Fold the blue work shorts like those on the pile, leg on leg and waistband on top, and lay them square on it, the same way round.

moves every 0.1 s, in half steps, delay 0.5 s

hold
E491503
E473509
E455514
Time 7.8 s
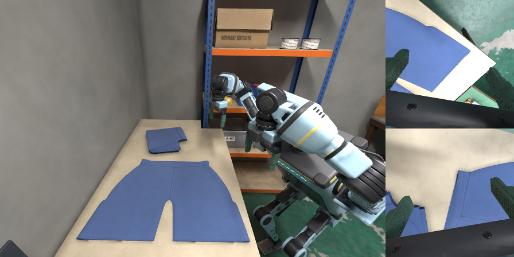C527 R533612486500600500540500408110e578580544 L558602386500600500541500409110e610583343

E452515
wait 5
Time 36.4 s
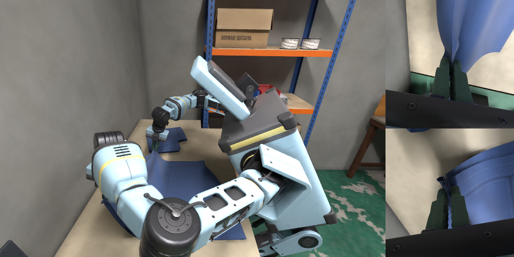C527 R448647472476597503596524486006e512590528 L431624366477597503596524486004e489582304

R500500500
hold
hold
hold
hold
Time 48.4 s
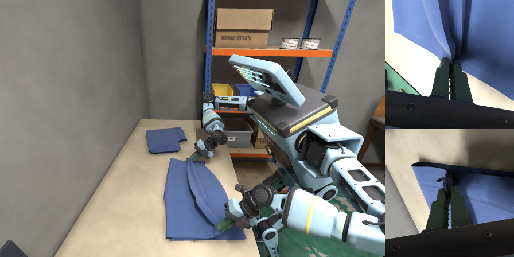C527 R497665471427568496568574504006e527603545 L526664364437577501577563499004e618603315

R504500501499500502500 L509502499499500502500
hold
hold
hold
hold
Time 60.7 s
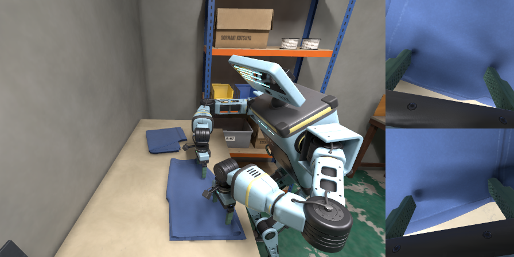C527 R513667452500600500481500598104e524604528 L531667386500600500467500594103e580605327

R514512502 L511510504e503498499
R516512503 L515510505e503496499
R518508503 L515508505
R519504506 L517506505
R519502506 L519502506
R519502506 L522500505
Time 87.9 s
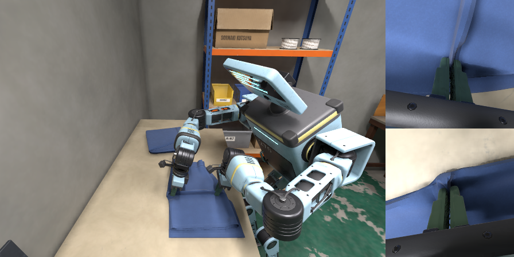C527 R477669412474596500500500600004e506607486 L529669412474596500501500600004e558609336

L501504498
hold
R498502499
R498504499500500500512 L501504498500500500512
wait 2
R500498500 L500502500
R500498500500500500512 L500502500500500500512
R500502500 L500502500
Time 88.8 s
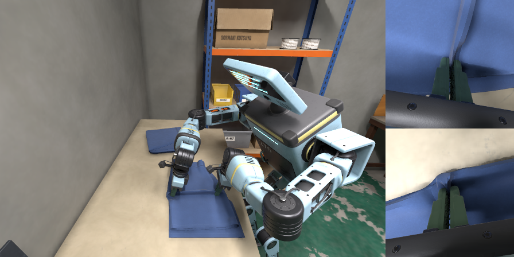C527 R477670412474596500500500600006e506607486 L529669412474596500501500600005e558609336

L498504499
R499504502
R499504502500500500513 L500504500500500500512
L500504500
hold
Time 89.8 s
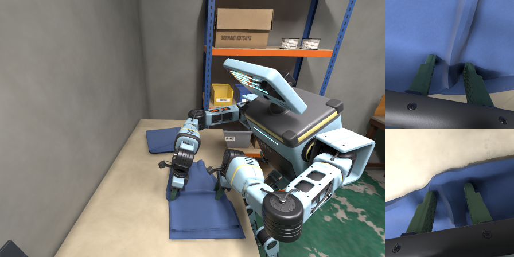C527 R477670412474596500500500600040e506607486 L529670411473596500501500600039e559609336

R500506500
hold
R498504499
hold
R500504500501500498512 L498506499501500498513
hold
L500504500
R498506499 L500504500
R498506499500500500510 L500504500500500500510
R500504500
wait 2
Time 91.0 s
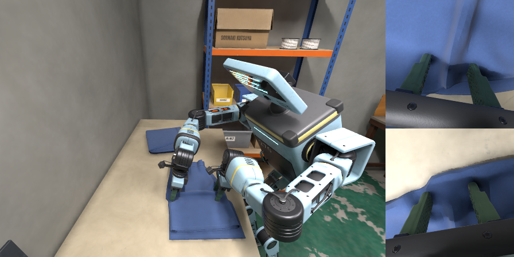C527 R477670412474597500500500600052e506607486 L529670411474597500501500600052e559610336

hold
L498506499
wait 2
R498500499 L501498498
R498494499 L501490498
R498488499 L502484501
R498484499 L504480501
R496486501 L506484500500496500500
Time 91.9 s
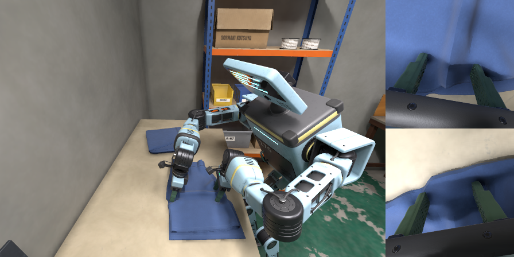C527 R477670412474597500500500600061e506607486 L529670412474597500501500600061e558610336

R494490500500500500490 L507490498500492500504
R491494501 L513494498499486497500
R489498503 L520496498499480496500
R486498504 L526496498501478496500
R486500504 L528498498501478496500
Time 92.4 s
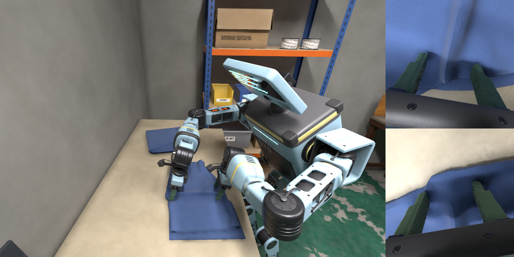C527 R476667412474597500500500600062e506606486 L529666411474597500500500600062e558608336

R489500503 L524500497499478496500
R491500503 L518500497499478496500
R496502501 L509502499501486496500
R498504499 L502508501501494498500
R500508500 L500512500
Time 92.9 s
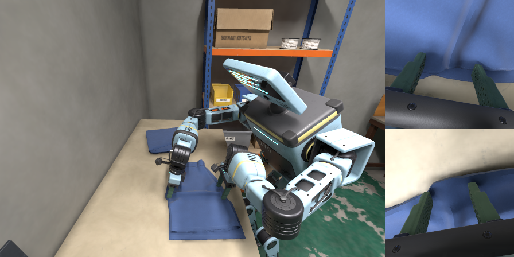C527 R473666412474597500500500600052e506606486 L535665411477597496482500598066e558608337

R500510500 L500514500e500500500
R500510500 L500514500
R500508500 L498512499
L500508500
hold
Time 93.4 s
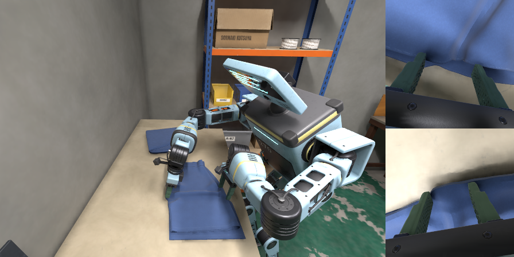C527 R471667413474597500500500600052e506606486 L537667410480598494471500596066e558610338

hold
hold
R498502499 L501504498
R498508499 L503508499
R498514499 L504512499
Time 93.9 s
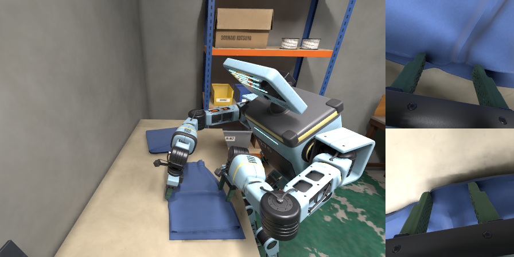C527 R472669413474597500500500600052e506607486 L537669410480598494471500596066e558610338

R499514502 L502512501
R499512502 L498512499
L498512499
hold
R499510502 L498510499
R499512502 L500508500
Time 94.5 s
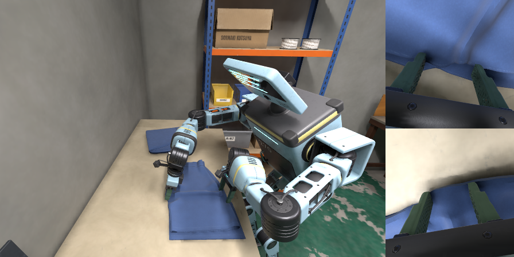C527 R471670413474597500500500600052e506608486 L538671410480598494471500596066e558612337

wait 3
R499512502501500498496 L498508499500500500494
hold
R499510502500500500497 L498508499501500498494
hold
R499512502
R499512502501500498500 L500510500500500500497
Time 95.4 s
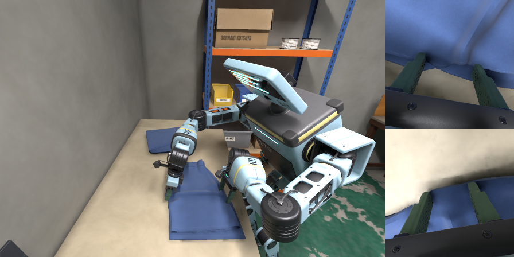C527 R471670413474597500500500600048e507608486 L538671410480598494471500596066e558612337

hold
L500508500
R500512500501500498497 L500508500501500498495
hold
hold
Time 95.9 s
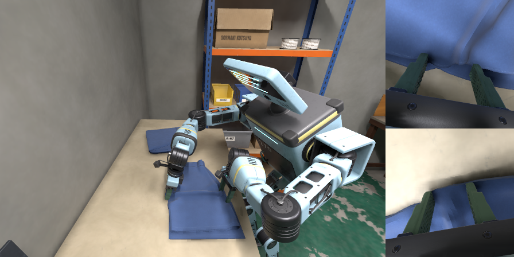C527 R471670413474596500500500600046e506608486 L538671410480598494471500596058e558612337

R499510502 L500510500
R499510502500500500495 L500510500500500500494
R500512500
L501508498501500498497
hold
R500512500501500498495 L500508500500500500495
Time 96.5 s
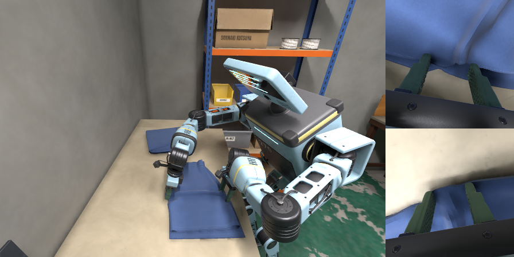C527 R471670413474597500500500600043e506608486 L538671410480598494471500596053e558612337

L500510500
R501512503501500498497
hold
R500512500501498498496 L500508500501500498493
hold
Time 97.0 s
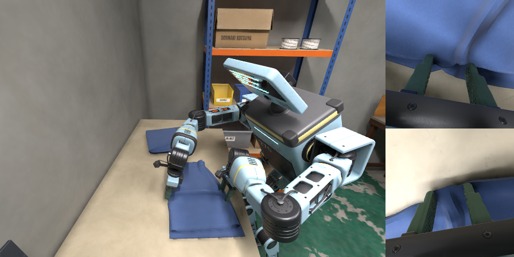C527 R471670413474596500500501600035e506608486 L538671410480598494471500596041e558612337

hold
hold
R501512503502500501495 L501510498501500498493
hold
R501512503501500498497
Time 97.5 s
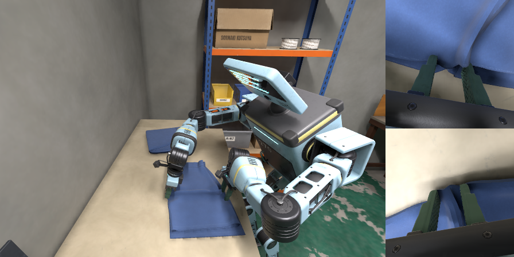C527 R471670413474597499500501600030e506608486 L538671410480598494471500596035e558612337

L500510500498500499497
R499512502501500498496 L500508500498500499493
hold
L501510498501500498500
hold
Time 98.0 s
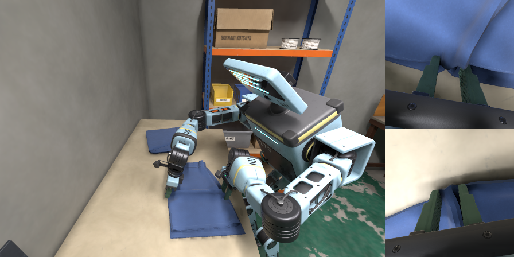C527 R471670413474596499500501600024e506608486 L538671410480598494471500596028e558612337

R500512500503500499495 L501510498501500498493
hold
hold
R499512502500500500500
R499512502500500500492 L503510499499500497492
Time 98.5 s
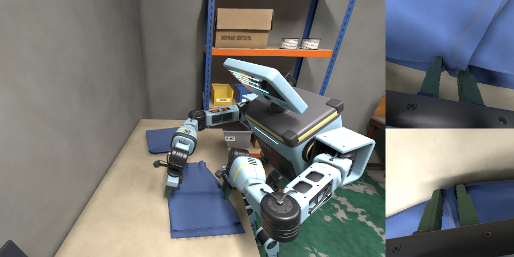C527 R471670413474597499500501600017e506608486 L538671410479598494471500596017e558612338

R500512500500500500492 L503510499499500497492
R499512502501500498495 L503510499501500498495
R499512502501500498495 L503510499501500498495
hold
hold
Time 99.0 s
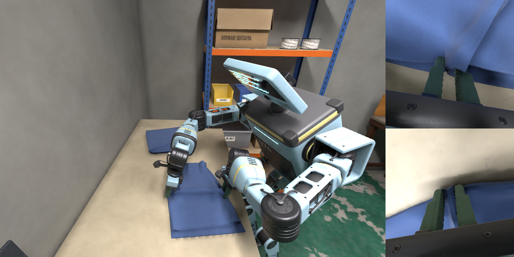C527 R471670413474596500500500600009e506608486 L538671410480598494471500596009e558612337

hold
hold
R499512502502500501490
hold
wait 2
R501504503 L503502499499502497500
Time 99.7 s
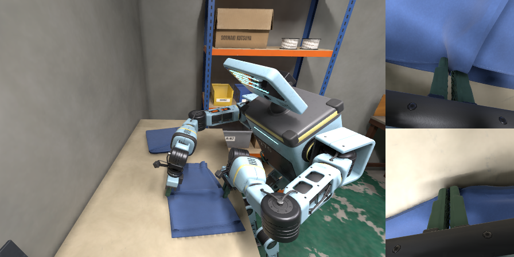C527 R471670412474597499500501600003e506608486 L538671410479598494471500596007e558612337

R501498503 L503494499499506497500
R499488502 L500486500501506498500
R499480502501502498500 L500478500500506500500
R499474502 L500474500500508500500
R498472499 L500472500500510500500
R498470499 L500470500500510500500
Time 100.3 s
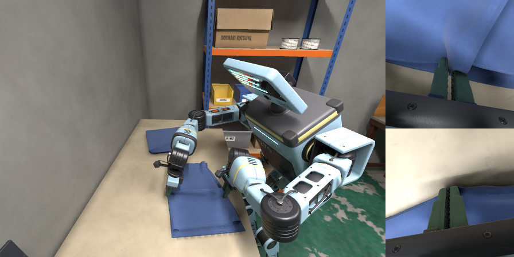C527 R471670413474597500500500600003e506608486 L538670410480598494474501596005e558612337

R500468500 L502468501501510498500
R500466500500502500500 L500466500501510498500
R500466500 L500466500500512500500
R500466500 L500464500500512500500
R500466500 L500464500500510500500
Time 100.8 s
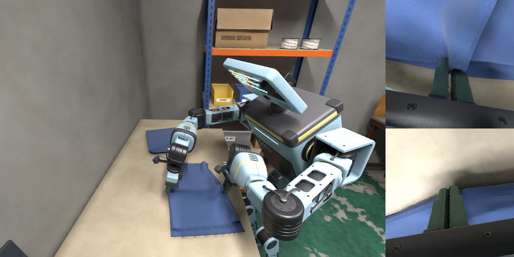C527 R471663413475597500501500600003e506605486 L538663410480598496480500598005e558608336

R497468501500502500500 L502466501500510500500e501472496
R498468499e501480498 L502468501500510500500
R500470500e501474496 L500468500498510499500
R500468500e502476501 L500470500499510497500
R500476500500502500500e501490498 L502474501501510498500
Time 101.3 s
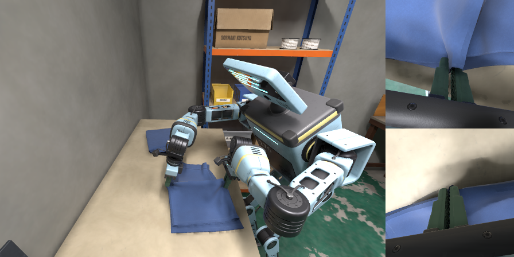C527 R471653413475597501502500600003e506600486 L537653410480598498491500600005e559602335

R500478500e500492494 L500476500500508500500
R500478500 L500478500500506500500
R500482500 L500482500500506500500
R499492502 L500490500
hold
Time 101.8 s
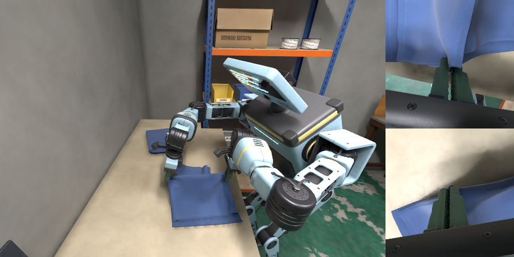C527 R471645413475597501503500600003e506595486 L538645410480598500500500600005e559596334

hold
hold
hold
hold
R498490499 L498490499
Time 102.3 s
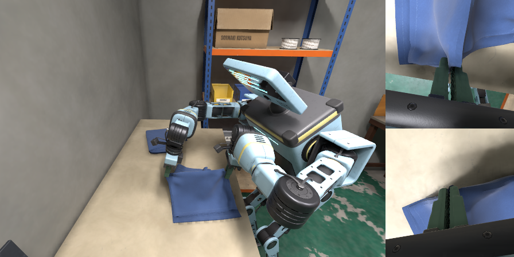C527 R471642413475597501503500600003e506594486 L537642410480598500503500600005e560594334

R496478499500502500500 L496478499500502500500
R494470498500504500500 L494470498500504500500
R494470500 L494470498500504500500
R492468504502504501500 L494468498
R492466506 L492466499500504500500
R491464508499504502500 L491466501
R491464510499504502500 L491464501500504500500
R490466512500504500500 L491464501500504500500
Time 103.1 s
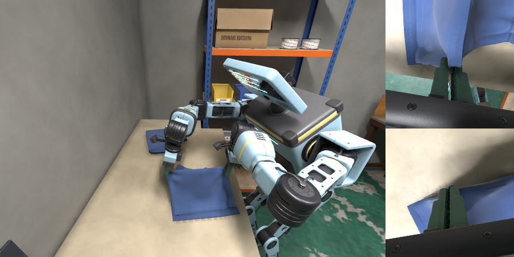C527 R470637413475597501505500600003e507591485 L536637410480598501505500600005e560591334

R492464512500504500500 L491464501500504500500
R491464516500504500500 L491466503500504500500
R490466518500504500500 L492466506502506501500
R491468522502506501500e503474509 L492468506502508501500
R490468524502508501500e502476507 L491468508502508501500
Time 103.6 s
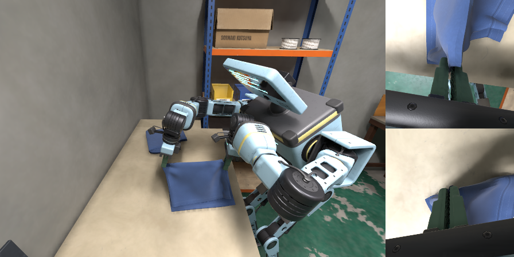C527 R468628415474597503508499600003e508586485 L534628410480598502508500600005e560587335

R490468531504510501500e502484513 L489466513503508499500
R490468539504512499500e501484515 L488468519504510499500
R489468547504512499500e500482521 L485468522504512499500
R489470553504512499500e498482527 L483468526504512499500
R490470558506510500500e500476532 L484470531504512499500
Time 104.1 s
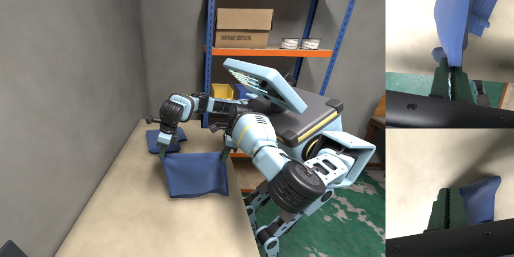C527 R465618420475597505514499599003e508581487 L531618411480598504514499599005e560582337

R489472562506512500500e504470535 L483474534506512500500
R488474563504512499500e504470539 L482476536506512500500
R490478564505512497500e508468540 L482478536504512499500
R490482564505512497500e507476538 L482482536504512499500
R491486562504512499500 L485488535505512497500
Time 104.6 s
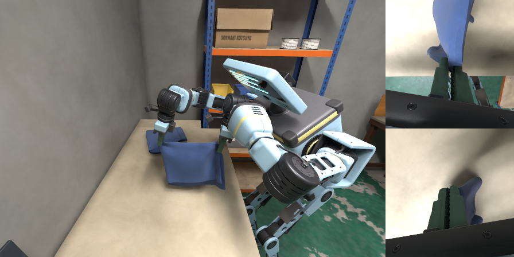C527 R463610432476597511523495597003e508576494 L527610417481598509523495597005e557579342

R493490561507512498500 L487490536507512498500
R494492559507512498500e505488531 L487492536507512498500
R495492557507512498500e509480530 L487494534505512497500
R496492558505512497500e507484530 L489494534505512497500
R496494558506512495500e506494529 L489494534505512497500
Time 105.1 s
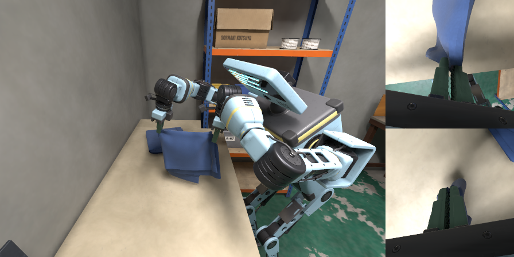C527 R460605449479596517534490594003e510570505 L522605427484597516534490594005e553578351

R496496558505510497500e502498528 L487496534506510495500
R497496556507510498500 L487496534506510495500
R500494554507512498500 L489496534507510498500
R500494552505512497500 L490496532507510498500
R500496552505510497500 L490496532505510497500
